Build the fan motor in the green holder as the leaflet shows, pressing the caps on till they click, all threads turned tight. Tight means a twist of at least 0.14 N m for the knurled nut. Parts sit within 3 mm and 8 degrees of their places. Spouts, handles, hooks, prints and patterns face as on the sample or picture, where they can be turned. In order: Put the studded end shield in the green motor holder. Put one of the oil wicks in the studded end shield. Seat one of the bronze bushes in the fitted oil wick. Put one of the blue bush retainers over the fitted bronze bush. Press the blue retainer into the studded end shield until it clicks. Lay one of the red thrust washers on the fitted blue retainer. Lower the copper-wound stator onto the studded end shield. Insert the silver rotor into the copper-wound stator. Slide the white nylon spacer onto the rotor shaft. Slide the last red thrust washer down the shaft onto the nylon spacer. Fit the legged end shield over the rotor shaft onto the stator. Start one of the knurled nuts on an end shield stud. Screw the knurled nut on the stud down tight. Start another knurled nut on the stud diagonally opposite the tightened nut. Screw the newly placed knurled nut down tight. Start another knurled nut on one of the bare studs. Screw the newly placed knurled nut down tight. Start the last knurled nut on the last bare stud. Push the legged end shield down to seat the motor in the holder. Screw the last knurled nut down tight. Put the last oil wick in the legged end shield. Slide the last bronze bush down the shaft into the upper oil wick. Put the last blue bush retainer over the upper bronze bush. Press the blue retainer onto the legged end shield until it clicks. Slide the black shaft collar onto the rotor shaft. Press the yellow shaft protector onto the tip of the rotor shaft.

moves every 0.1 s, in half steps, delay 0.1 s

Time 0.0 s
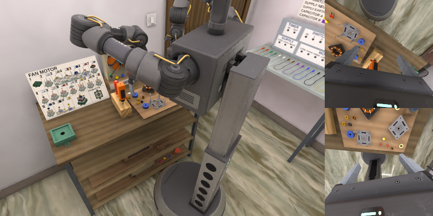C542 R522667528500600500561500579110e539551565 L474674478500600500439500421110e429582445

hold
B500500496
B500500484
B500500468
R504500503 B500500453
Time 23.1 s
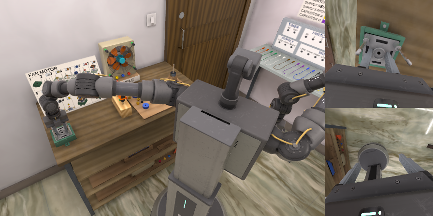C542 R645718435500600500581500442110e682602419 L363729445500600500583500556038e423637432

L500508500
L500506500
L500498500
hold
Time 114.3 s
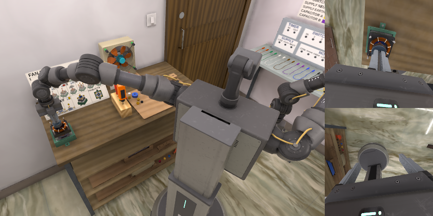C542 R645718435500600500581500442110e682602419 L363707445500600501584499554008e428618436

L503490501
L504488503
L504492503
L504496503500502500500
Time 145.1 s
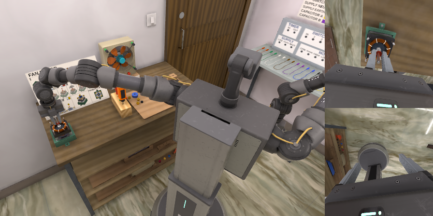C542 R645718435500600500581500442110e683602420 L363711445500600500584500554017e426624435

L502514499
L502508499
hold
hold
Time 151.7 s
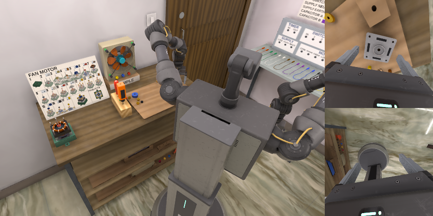C542 R645718435500600500581500442110e683602420 L531725564500600500599500489109e495617529

L500534500
L500526500
L500516500
L499512498
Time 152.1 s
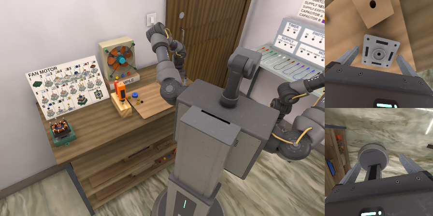C542 R645718435500600500581500442110e683602420 L531732564500600500599500489109e496620531

hold
L500502500
hold
L502500499500500500474
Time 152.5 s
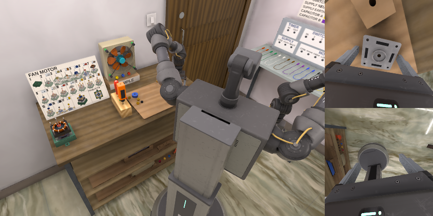C542 R645718435500600500581500442110e683602420 L531733564500600500599500489109e496621531

hold
hold
hold
hold
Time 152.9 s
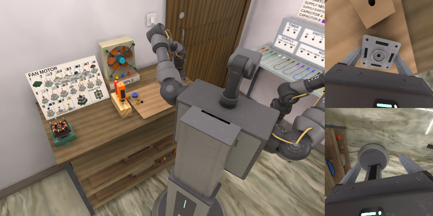C542 R645718435500600500581500442110e682602420 L531733564500600500599500489090e496621531

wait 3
L495490498500500500490
L489480492500498500500
L473466480500496500500
L456454468500494500500
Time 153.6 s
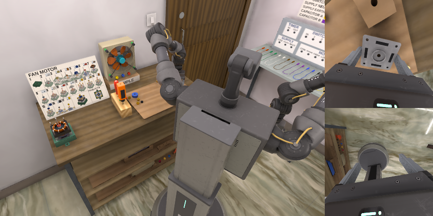C542 R645718435500600500581500442110e683602420 L530731563500600500599500490090e495620531

L436442460500492500500
L425438454498490501500
L418436451498490501500
L417436451499490503500
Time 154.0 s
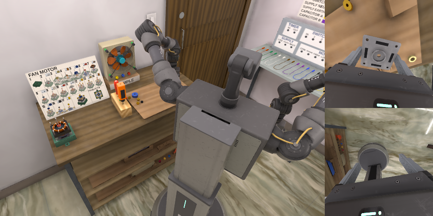C542 R645718435500600500581500442110e683602420 L518720556501600500600499495090e479613522

L416438454499490503500
L415440457498488501500
L411440459498488501500
L409442459498490501500
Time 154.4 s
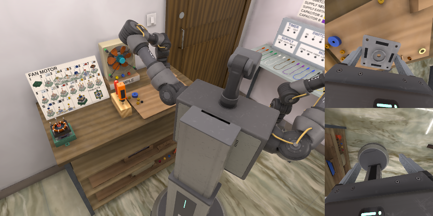C542 R645718435500600500581500442110e683602419 L501707546501600500600499503090e460610508

L408442462501490502500
L407444463499490503500
L401444466499490503500
L398446469498488501500
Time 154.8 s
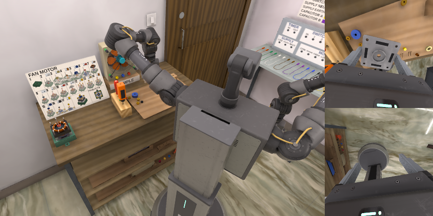C542 R645718435500600500581500442110e683602419 L480695538500600500599500511090e445606487

L398450472500488500500
L396454473501490502500
L396458473501490502500
L394464474499488503500
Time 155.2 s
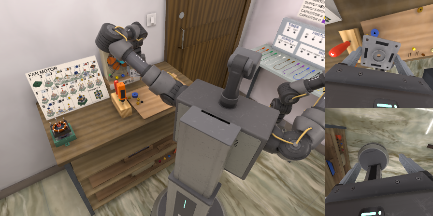C542 R645718435500600500581500442110e683602420 L458685532501600500598499518090e442601471

L394472474498488501500
L392478470501490502500
L396488464501490502500
L395494457501490502500
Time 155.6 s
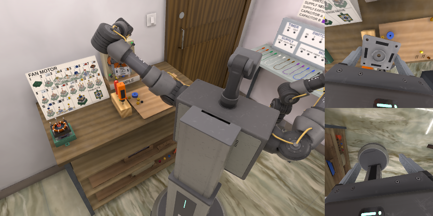C542 R645718435500600500581500442110e683602419 L439680527501600500597499525090e441599465

L400500449498490501500
L403504442499490503500
L411508434501490502500
L414510428501488502500
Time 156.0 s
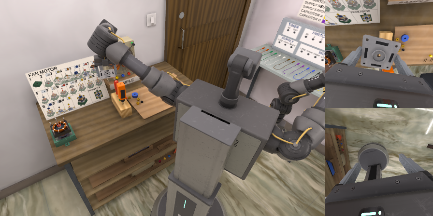C542 R645718435500600500581500442110e683602419 L418680517500600500595500532090e439599459

L420512421500488500500
L422514418498490501500
L426514416498490501500
L430514414499490503500
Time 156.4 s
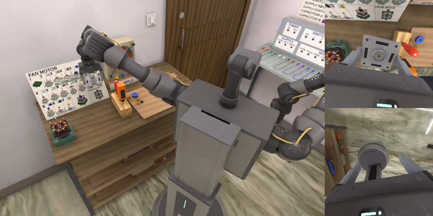C542 R645718435500600500581500442110e683602420 L401683501501600500592499539090e437601450

L432512411501490502500
L435512407500490500500
L437512406500490500500
L437512406499490503500
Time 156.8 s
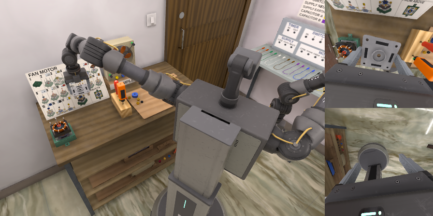C542 R645718435500600500581500442110e683602420 L387686482501600500589499546090e435603443

L440514407498488501500
L441514406498488501500
L446518411498492501500
L450520415499492503500
